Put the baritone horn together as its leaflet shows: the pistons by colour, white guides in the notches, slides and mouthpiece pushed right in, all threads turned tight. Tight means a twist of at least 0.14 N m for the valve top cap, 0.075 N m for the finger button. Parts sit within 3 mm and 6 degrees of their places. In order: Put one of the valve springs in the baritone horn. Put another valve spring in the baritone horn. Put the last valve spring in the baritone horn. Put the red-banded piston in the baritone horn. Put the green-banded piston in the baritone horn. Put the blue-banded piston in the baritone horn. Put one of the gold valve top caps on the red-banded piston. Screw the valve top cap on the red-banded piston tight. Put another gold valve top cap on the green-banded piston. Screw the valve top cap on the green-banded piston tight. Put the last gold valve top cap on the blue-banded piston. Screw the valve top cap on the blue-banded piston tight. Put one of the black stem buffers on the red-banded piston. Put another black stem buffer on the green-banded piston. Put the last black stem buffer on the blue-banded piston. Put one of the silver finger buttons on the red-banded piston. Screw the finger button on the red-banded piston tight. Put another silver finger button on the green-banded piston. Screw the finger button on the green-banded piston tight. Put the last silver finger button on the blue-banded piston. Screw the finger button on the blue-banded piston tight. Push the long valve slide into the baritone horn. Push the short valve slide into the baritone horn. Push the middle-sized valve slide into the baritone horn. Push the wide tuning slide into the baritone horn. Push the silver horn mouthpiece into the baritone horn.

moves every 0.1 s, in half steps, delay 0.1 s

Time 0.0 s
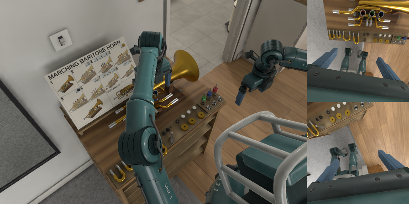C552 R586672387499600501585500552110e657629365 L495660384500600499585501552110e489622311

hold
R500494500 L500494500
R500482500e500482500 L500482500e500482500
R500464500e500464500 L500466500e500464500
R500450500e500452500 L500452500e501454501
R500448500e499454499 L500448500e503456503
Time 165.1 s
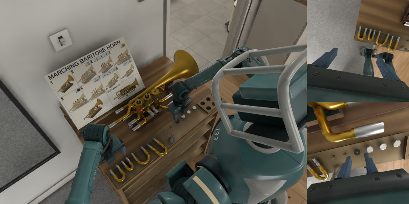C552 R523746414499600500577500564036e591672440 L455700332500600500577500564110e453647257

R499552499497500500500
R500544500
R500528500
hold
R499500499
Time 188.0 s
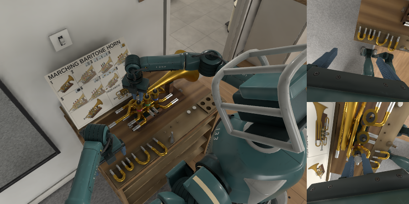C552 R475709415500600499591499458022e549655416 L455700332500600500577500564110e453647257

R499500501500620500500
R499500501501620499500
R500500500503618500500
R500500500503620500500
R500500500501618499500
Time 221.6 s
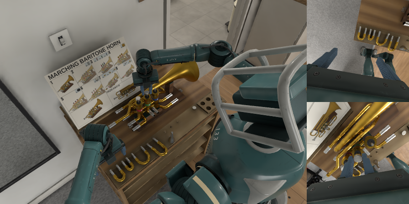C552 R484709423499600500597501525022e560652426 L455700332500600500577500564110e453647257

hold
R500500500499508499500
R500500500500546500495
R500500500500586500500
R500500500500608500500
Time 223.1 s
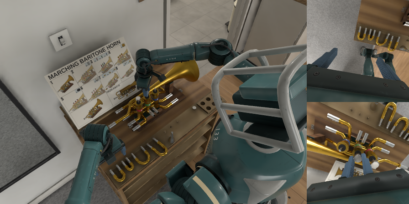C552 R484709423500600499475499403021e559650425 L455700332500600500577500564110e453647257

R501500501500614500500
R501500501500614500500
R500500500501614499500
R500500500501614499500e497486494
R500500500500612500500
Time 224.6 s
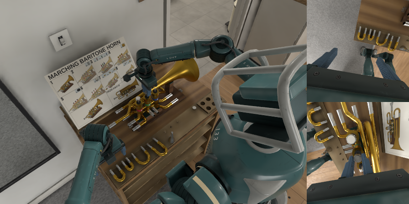C552 R484709423499600499440500580021e559645424 L455700332500600500577500564110e453647257

R500500500500472500500
R500500500500488500510
R500500500500498500508
hold
hold
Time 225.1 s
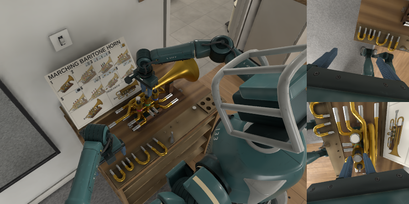C552 R484709423499600499428500569029e559645424 L455700332500600500577500564110e453647257

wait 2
R507474502501488499500
R517454503501472499508
R532464505500444500500
R546494509499416499500
R555516512499402499500
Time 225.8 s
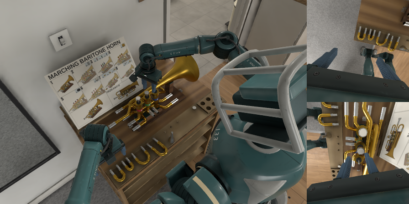C552 R488703424499600500415499552037e563642426 L455700332500600500577500564110e453647257

R558526512499400499500
R558532509499400499500
R558536509499398499500
R555536509499398499500e551516526
R556536511499396499500e552514523
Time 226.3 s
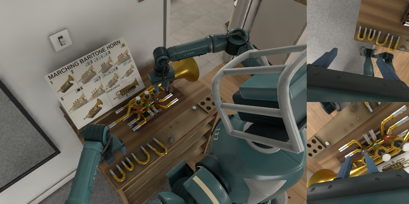C552 R504710427500600500409500458037e576645435 L455700332500600500577500564110e453647257

R556536511500398500500e553516522
R558536509500398500500e554518520
R558536509499398499500e552520517
R556536511499398499500e552518515
R555536512499400499500
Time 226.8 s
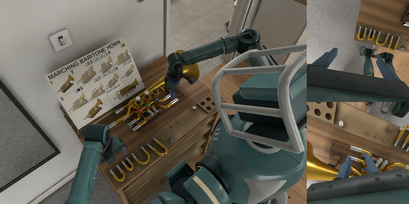C552 R517718429499600500470500405037e590650440 L455700332500600500577500564110e453647257

R555534509497400500500
R556536508497398500500
R558536509500396500500
R556538511500398500500
R556540511500398500500e554510502
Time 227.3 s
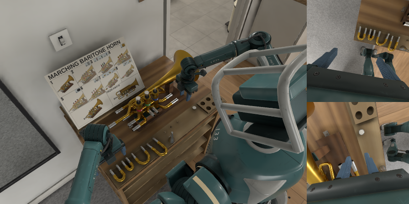C552 R533729432499600500565501424037e604655443 L455700332500600500577500564110e453647257

R556548511500398500500e550512500
R555556509499402499500e543518499
R544564506499422499500e528522498
R528560504499448501500
R513540502500474500500
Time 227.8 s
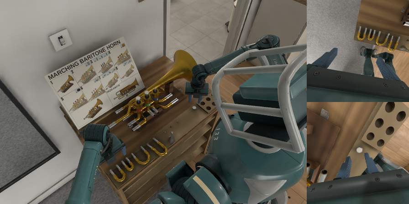C552 R546743435499600500600501493037e615659443 L455700332500600500577500564110e453647257

R504514502500492500500
hold
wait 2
R500500500
R500512500
R500532500
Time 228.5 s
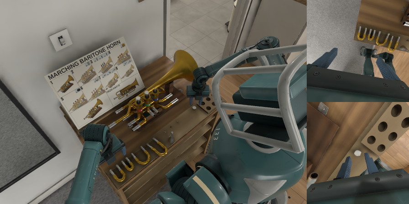C552 R547746435499600500600501500037e616661443 L455700332500600500577500564110e453647257

R500548500
R499550499
R499538499
R500518500
hold
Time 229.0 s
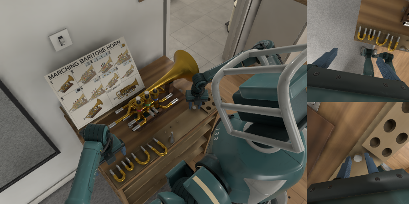C552 R547756435499600500600501500037e613666443 L455700332500600500577500564110e453647257

hold
R500500500500500500480
hold
hold
hold
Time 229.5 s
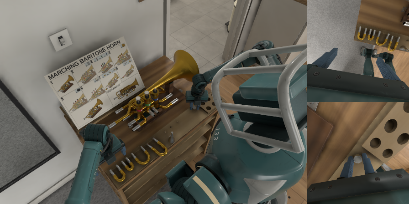C552 R547757435499600500600501500023e613667443 L455700332500600500577500564110e453647257

hold
hold
R500500500500500500495
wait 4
R493470501500496500500
R483438499500488500500
R463420499500476500500
R446422498500462500500
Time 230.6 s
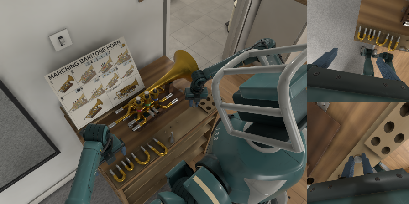C552 R545750435498600500600502504022e614664443 L455700332500600500577500564110e453647257

R431424499500454500500
R427430497500450500500e438466498
R424432497500448500500
R425436496500448500500
R424438497500448500500
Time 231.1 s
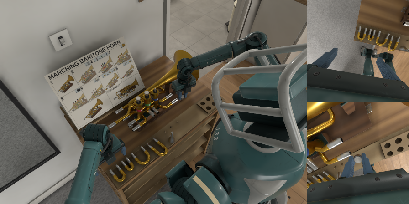C552 R527729434499600499588502547022e601655443 L455700332500600500577500564110e453647257

R424436497500448500500
R425436496500448500500
R424436497501448501500
R424436497501448501500
R425438496500448500500
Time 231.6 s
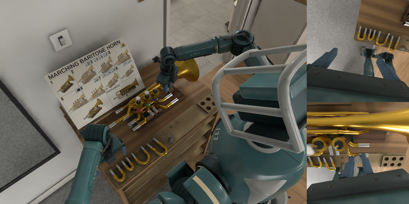C552 R507713433499600499557501582022e584650439 L455700332500600500577500564110e453647257

R434444496500454500500
R449456498503464500500
R472474499501480501500
hold
R499500501500500500500
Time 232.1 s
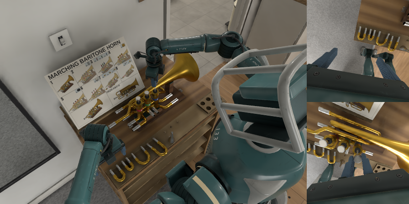C552 R494702432499600499529501596022e570646432 L455700332500600500577500564110e453647257

hold
hold
R500516500
R499528499
R500530497
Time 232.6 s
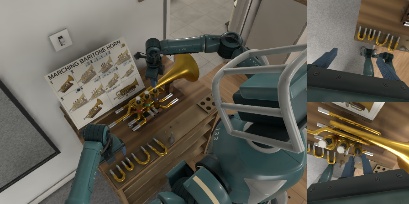C552 R494703432499600500529501596022e569647432 L455700332500600500577500564110e453647257

R500522500
R501516501
R501514501
R500508500
R500504500501498499500
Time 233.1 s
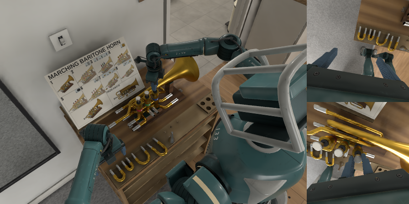C552 R494708432499600499529501596022e569650432 L455700332500600500577500564110e453647257

hold
hold
R501502501500550500500
R501502501500598500500e501492499
R501502501500620500500
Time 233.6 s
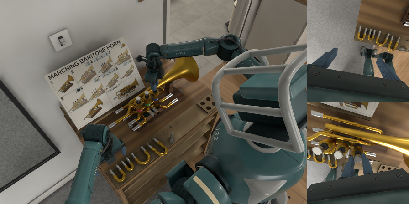C552 R494708432499600500550501587021e569649432 L455700332500600500577500564110e453647257

R500502503501620501500
R500502503503624500500
R501502501501622499500e499486496
R501502501500622500500
R501502501501622501500
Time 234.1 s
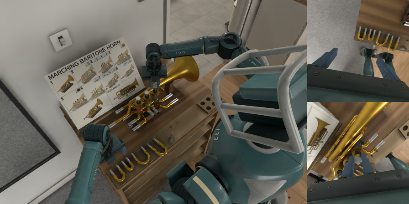C552 R494708432499600500600501496021e569647431 L455700332500600500577500564110e453647257

R501502501501622501500
R501502501500624500500
R501502501500622500500
R501502501503622500500e496486496
R501502501503624500500
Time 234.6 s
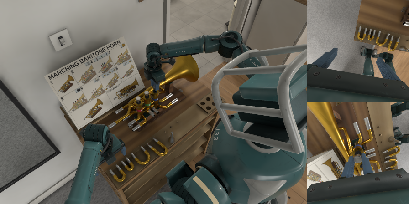C552 R494709432499600499543500410021e569645431 L455700332500600500577500564110e453647257

R501502501503622500500
R501502501501622501500
R501502501503622500500e496482493
R501502501501622499500
R501502501501624499500
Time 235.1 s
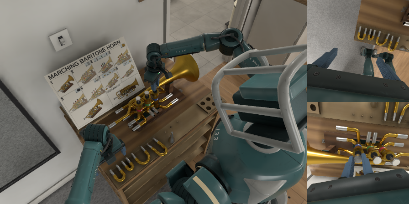C552 R494709432499600500440499420022e569641430 L455700332500600500577500564110e453647257

R500502503503622500500
R500502503503620500500
R500502503501622499500e492482488
R500502503500622500500
R500502503501622499500
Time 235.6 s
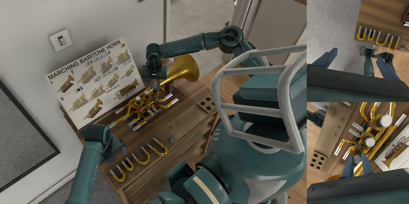C552 R494709432499600499401499517021e567637428 L455700332500600500577500564110e453647257

R500502503503622500500
R500500503503622500500
R500500503501614501500
R500500503501574501500
R500500503503530500500
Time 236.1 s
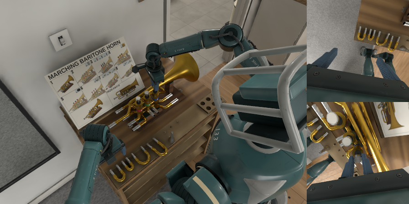C552 R494709432499600499465500594022e566633425 L455700332500600500577500564110e453647257

hold
hold
R500500503500498500510
R500500503500498500506
hold
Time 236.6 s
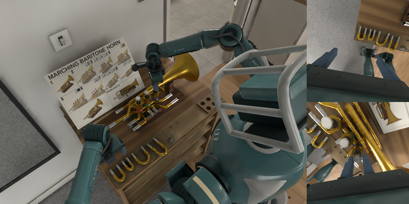C552 R494709432500600499471500596024e566633425 L455700332500600500577500564110e453647257

hold
R499500499500492500500
R500500500500452500500
R501500501500408500500
R501500501500386500500e505510509
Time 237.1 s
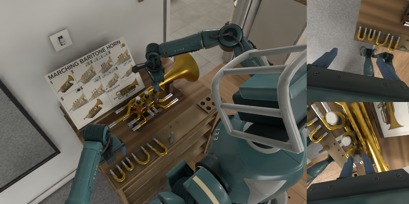C552 R494709432499600500450500587028e566633425 L455700332500600500577500564110e453647257

R500500500500380500500
R500500497499382499500
R500502500499380499500
R499500501500380500500
R500500500500382500500
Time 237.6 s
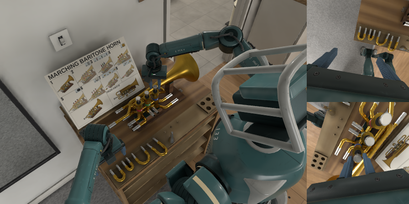C552 R494709432500600500400500498028e567637428 L455700332500600500577500564110e453647257

R500500500500380500500
R500500500499380499500
R500500500499380499500
R499500499499382499500e501508501
R501502499500380500500
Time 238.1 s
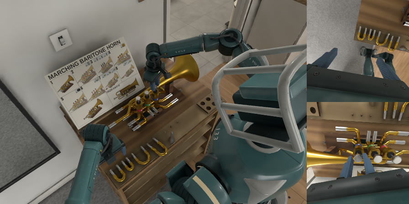C552 R494709432500600500454500411028e568641430 L455700332500600500577500564110e453647257

R499500499499380501500
R500500500499380499500
R500500500499382499500
R500500500499382499500
R500500500500382500500
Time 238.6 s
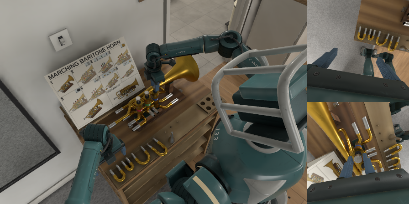C552 R494709432500600500556500417028e569644431 L455700332500600500577500564110e453647257

R500500500500380500500
R500500500499380499500e500502500
R500500500499382499500
R499500499500388500490
R500502500500428500500
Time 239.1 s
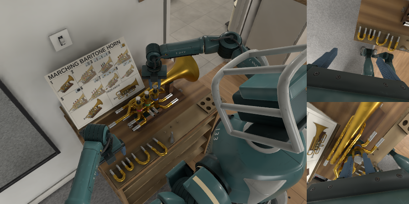C552 R494709432499600500600501498028e569646431 L455700332500600500577500564110e453647257

R500500500500472500500
hold
R500500500500508500500
R500500500500548500495
R500500500500592500500
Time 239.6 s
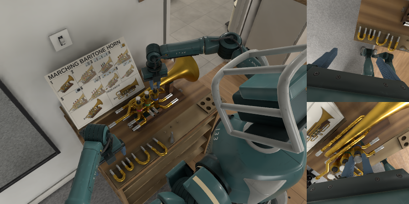C552 R494709432499600500597501525022e569647431 L455700332500600500577500564110e453647257

R500500500500616500500
R500500500501620501500
R500500500501624501500e500486497
R499500501501624501500
R499500501501624501500
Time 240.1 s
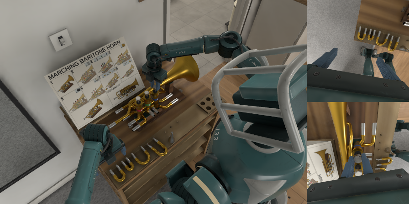C552 R494709432499600500578500438022e569645431 L455700332500600500577500564110e453647257

R499500501501622501500
R499500501501620501500
R500500503503622500500e497484494
R500500503503622500500
R500500503503622500500
